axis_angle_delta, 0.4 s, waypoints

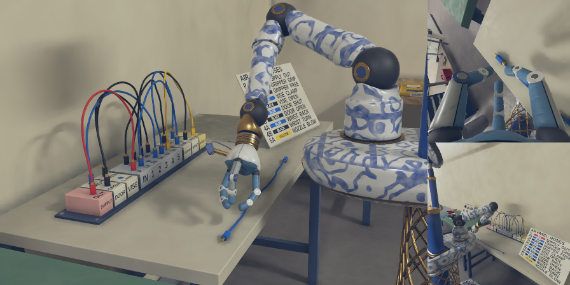R 373 220 68, 6 71 -70, -5 -70 -71, 24, tips 0 -20 147, 18 10 147, -17 10 147. Base. Camera 110 1279 530, 27 -92 -27, -96 -27 -3

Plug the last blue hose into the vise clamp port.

position: 0.0 0.3 -1.1; rotation: -0.84 0.25 0.49 0.2; gripper: 2.4; thumb: 0.0 0.0 0.0; index: 0.0 0.0 0.0; middle: 0.0 0.0 0.0
base: 0.0 0.0 0.0
